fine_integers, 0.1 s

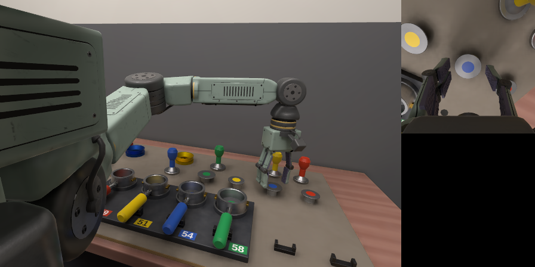R 678 -273 58, 0 0 -100, 52 -86 0, 63. Base. Camera 78 -225 336, 92 27 -27, 30 -95 6
67767,-27307,5756,30259,8417,49,6265,0,0,0

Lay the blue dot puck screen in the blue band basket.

67771,-27315,4800,30245,8426,50,6265,-15,-3,1
